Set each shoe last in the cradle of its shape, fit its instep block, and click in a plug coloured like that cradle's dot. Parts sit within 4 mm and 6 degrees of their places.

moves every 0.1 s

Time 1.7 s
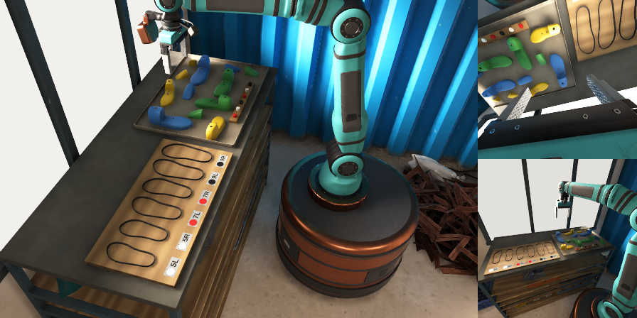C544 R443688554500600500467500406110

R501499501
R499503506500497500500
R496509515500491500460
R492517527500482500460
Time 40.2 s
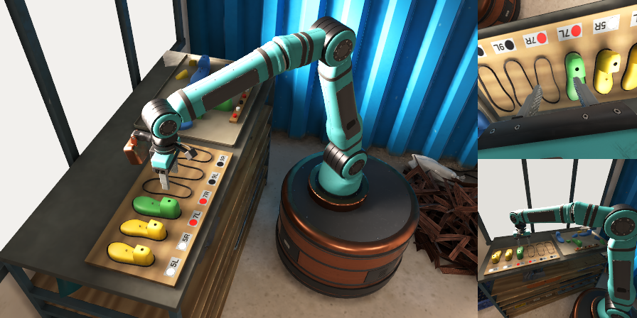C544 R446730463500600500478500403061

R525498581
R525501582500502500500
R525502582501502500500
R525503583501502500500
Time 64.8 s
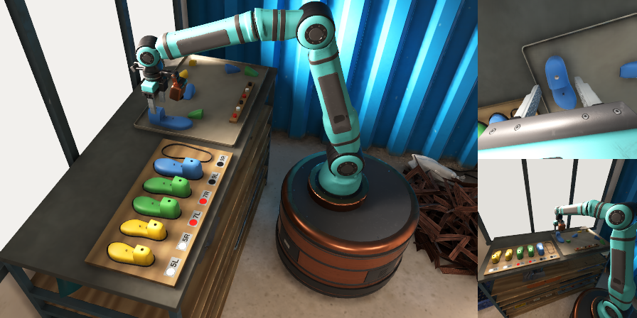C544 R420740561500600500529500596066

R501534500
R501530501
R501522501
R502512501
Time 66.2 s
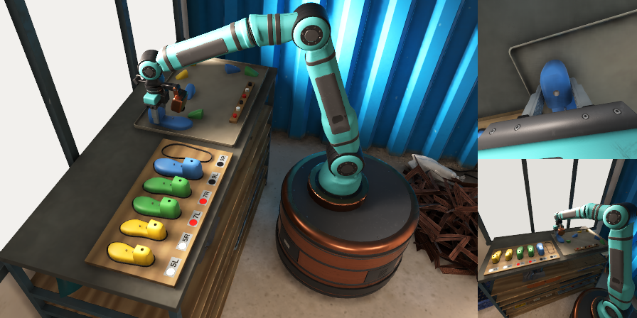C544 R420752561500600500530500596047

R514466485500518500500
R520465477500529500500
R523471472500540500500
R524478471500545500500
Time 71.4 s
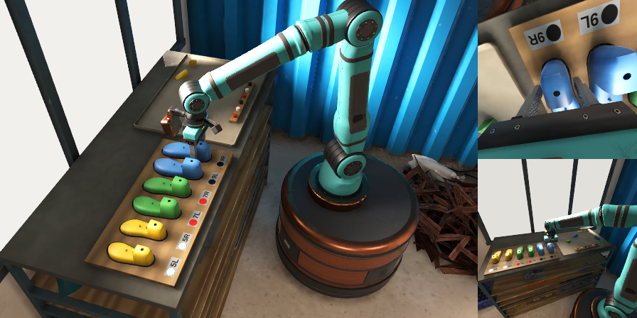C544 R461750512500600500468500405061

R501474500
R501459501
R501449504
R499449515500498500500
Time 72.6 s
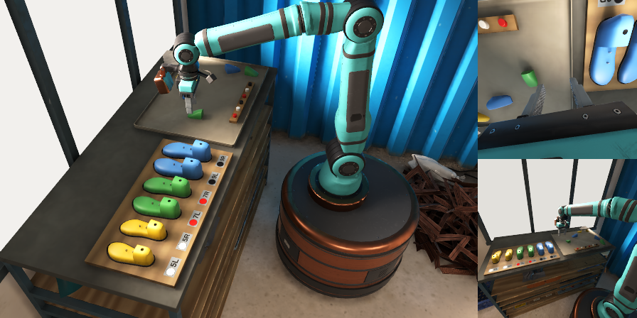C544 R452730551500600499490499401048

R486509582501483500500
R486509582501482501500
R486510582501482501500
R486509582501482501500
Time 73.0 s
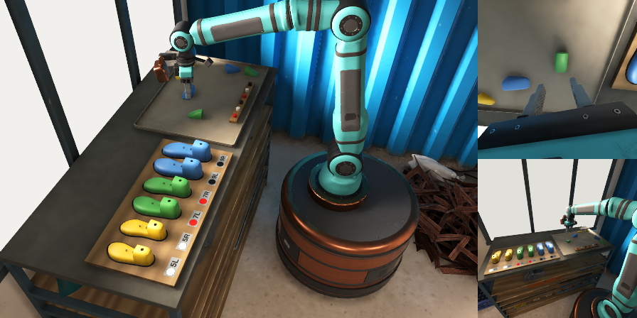C544 R448732575500600499507499400048

R485510583501482500500
R485510582501483500500
R485510582501483500500
R486510582501484500500
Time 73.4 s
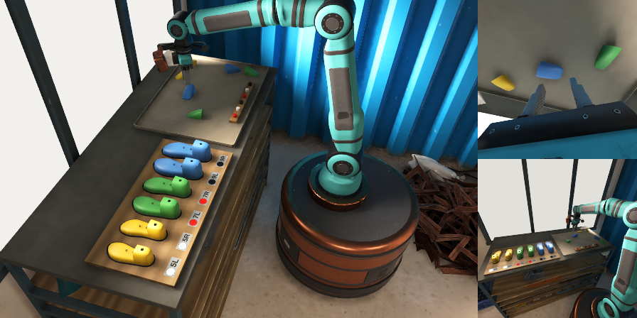C544 R441736605500600499529499404048

R486510581501485500500
R486513578501488500500
R487515572501490500500
R491518557501493500500
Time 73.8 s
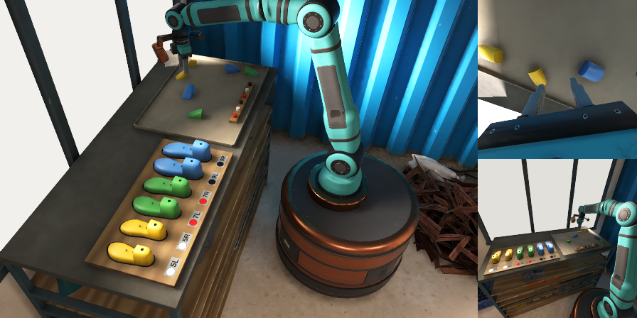C544 R436740631500600499544499410048

R494518539500495500500
R497513521
hold
hold
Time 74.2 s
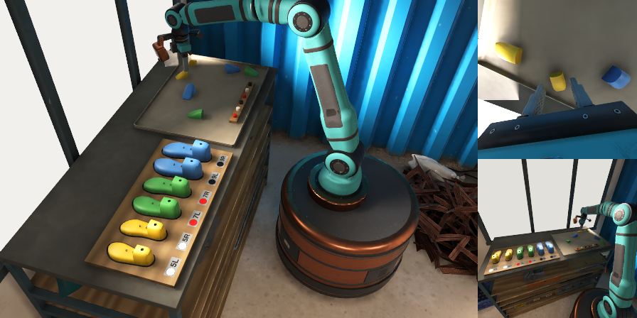C544 R434746641501600499548499412048

hold
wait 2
R500499498
hold
hold
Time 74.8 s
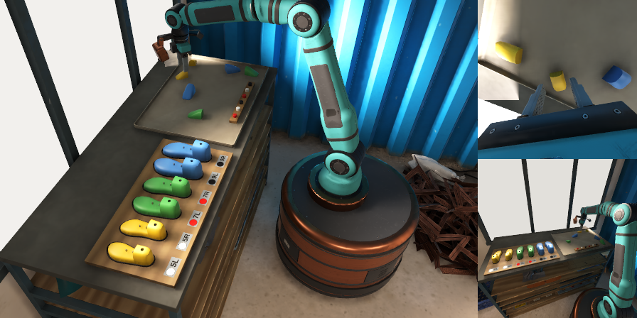C544 R434746641500600499548499412048

R501499498
hold
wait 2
R500505500
R500512500
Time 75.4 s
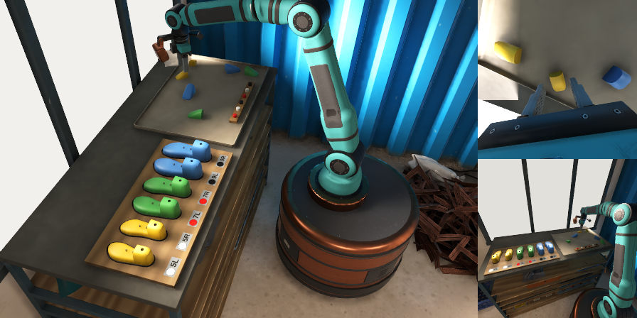C544 R434747641500600499548499412048

R500519500
R501522499
R501519499
R501514499
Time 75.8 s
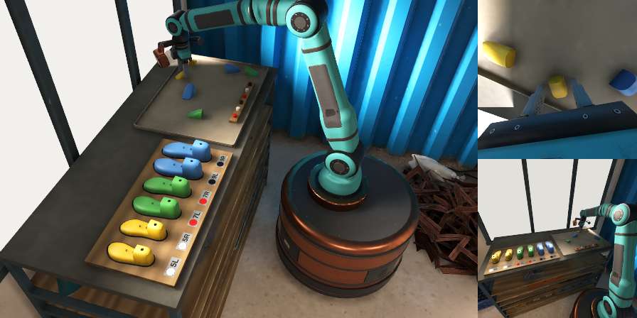C544 R434754641500600499548499412048

hold
hold
hold
R501499500501500501468
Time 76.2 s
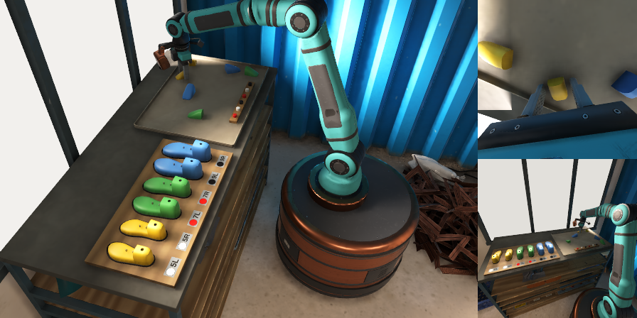C544 R434755641500600499548499412048

hold
hold
R500499499500500500500
hold
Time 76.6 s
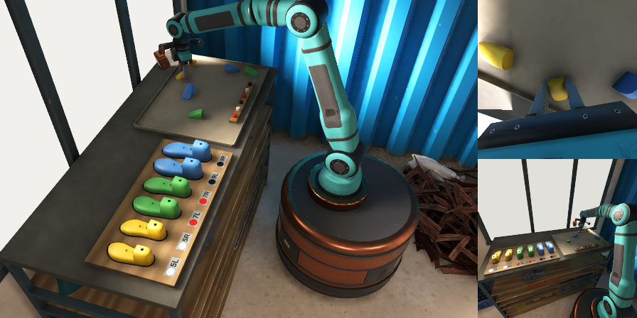C544 R434755641500600500548500412031

hold
hold
R501487499
R501474496
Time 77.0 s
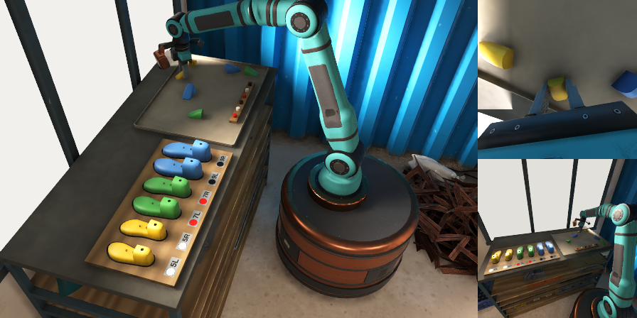C544 R434754641500600500548500412031

R500462483500501500500
R499460467500502500500
R497466446500503500500
R496475431500504500500
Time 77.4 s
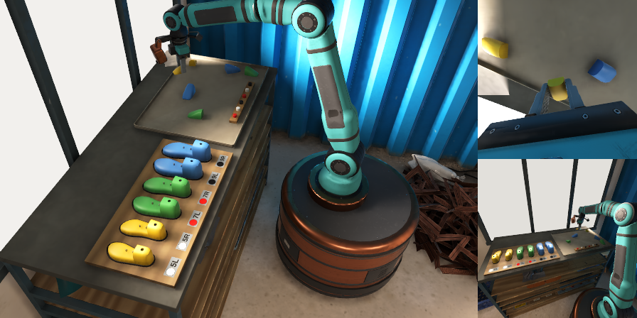C544 R433742630500600500546500411031

R495485420500505500500
R495491416500506500500
R495495415499507500500
R495496415499508500500
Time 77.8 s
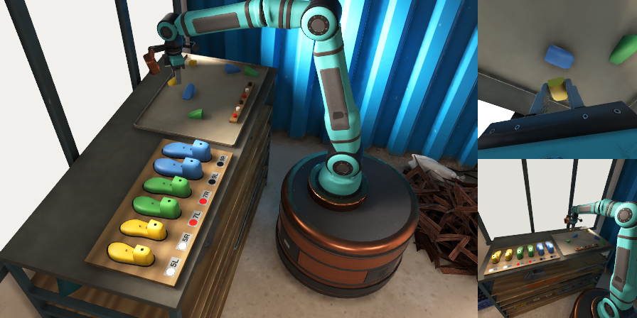C544 R432739602500600501539500408031

R495497415499508500500
R495496415499508500500
R495496414499508501500
R496497415499509500500
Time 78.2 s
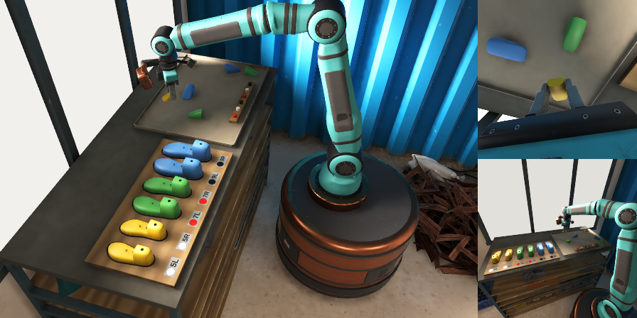C544 R430738574500600500530500405031

R496497415499509500500
R495497415499510500500
R495497415500510501500
R495497415500510501500
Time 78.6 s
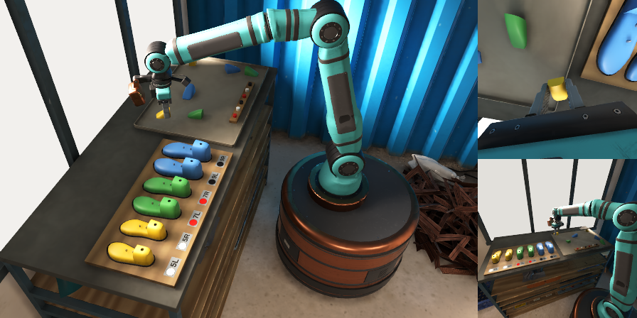C544 R429738546500600501520501402031

R496497415499510500500
R495497415499510500500
R495497415499510500500
R495496415499510500500
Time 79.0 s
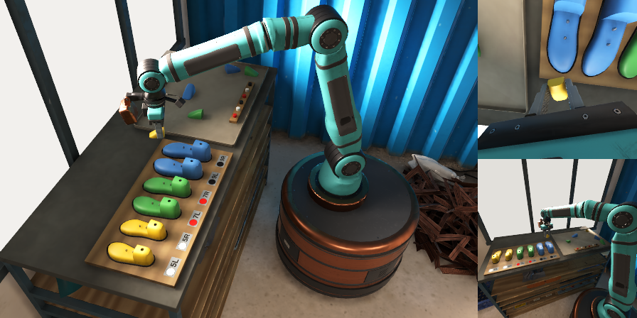C544 R428737518500600501508501400031

R496496416499510500500
R495496416499510500500
R495497415499510500500
R495497415499509500500
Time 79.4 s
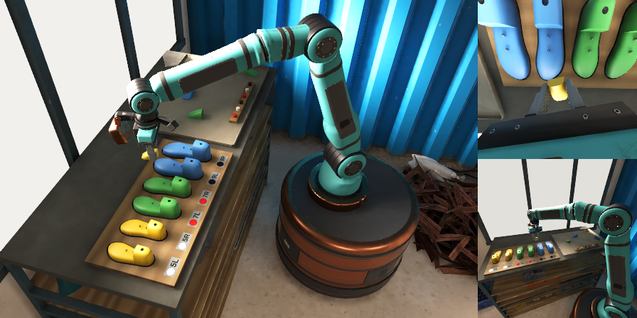C544 R427736489500600500497500400031

R496497415499509500500
R495496416499509500500
R495496416500509501500
R495496416500508500500
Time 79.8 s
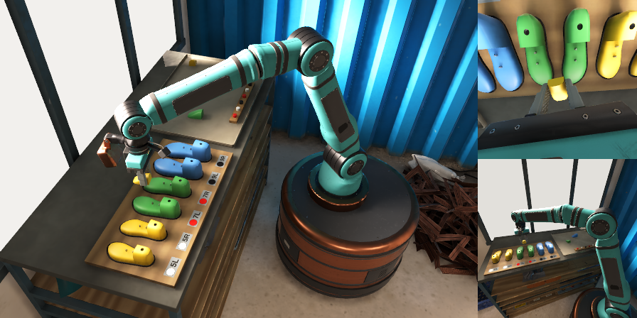C544 R425735465500600500488500401031

R496496416500508500500
R496496416499507500500
R496498416499507500500
R496501416499506500500
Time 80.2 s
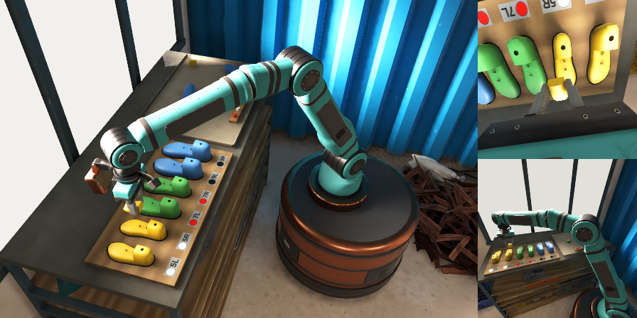C544 R424735433500600501478501402031

R496508421499505500500
R497515430499504500500
R498522449499503500500
R499524469
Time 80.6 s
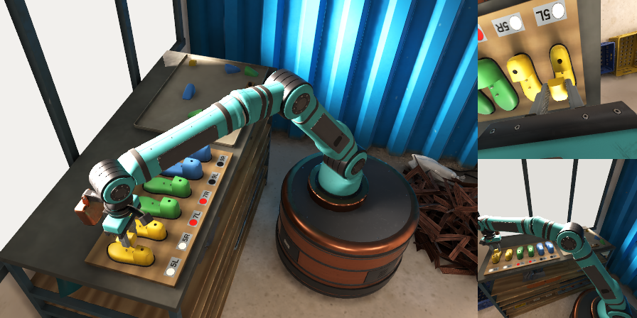C544 R423740411500600500474500403031

R500517486
R501508495
R501501499500500501500
hold
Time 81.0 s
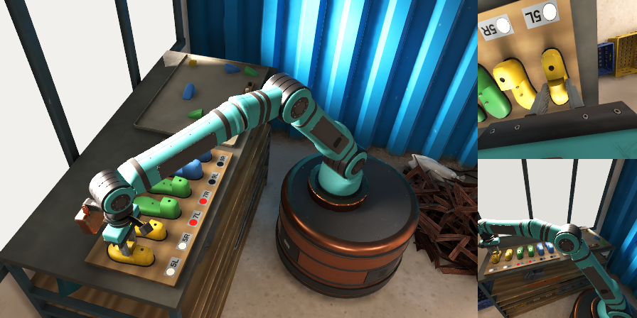C544 R423744408500600500473500404031

hold
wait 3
R501498502
R501498503
hold
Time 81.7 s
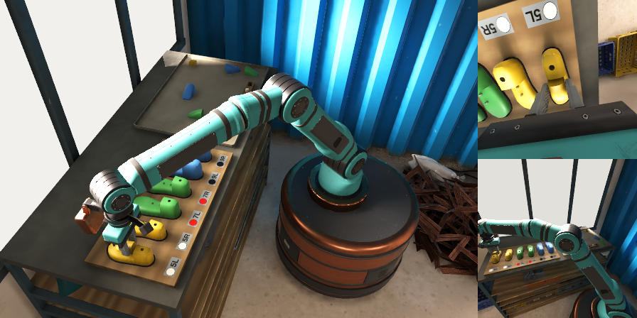C544 R423744409500600500474500404031

hold
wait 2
R504499499
R505501499
R505504499
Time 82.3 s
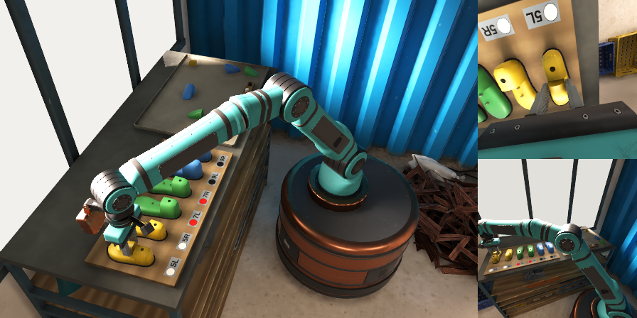C544 R424744409500600500474500404031

R503506500
R502508500
R502508501
hold
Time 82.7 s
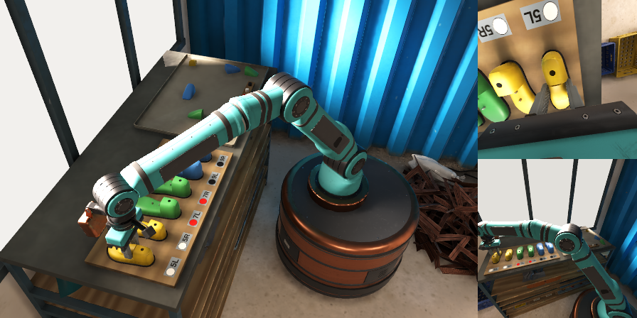C544 R424747409500600500474500404031

R501501501
hold
hold
R501499500500500500514
hold
